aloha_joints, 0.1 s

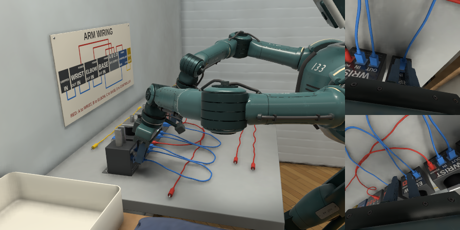R joints 102 13 -100 85 -98 87 -81, 535 -39 111, 31 -16 -94, 46 89 0, 21. L joints 96 30 -103 82 -100 69 -125, 597 150 54, 33 0 -94, 0 100 0, 14. Torso joints 296. Base. Camera 264 921 483, 27 -90 -34, -96 -27 -3
[1.674, 0.526, -1.800, 1.437, -1.738, 1.206, -2.180, 0.13, 1.787, 0.225, -1.752, 1.478, -1.702, 1.514, -1.411, 0.19, 0.296, 0.000, 0.000, 0.000]

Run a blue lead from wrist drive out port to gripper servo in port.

[1.670, 0.506, -1.794, 1.387, -1.741, 1.195, -2.204, 0.00, 1.786, 0.224, -1.753, 1.475, -1.703, 1.513, -1.413, 0.19, 0.297, 0.000, 0.000, 0.000]
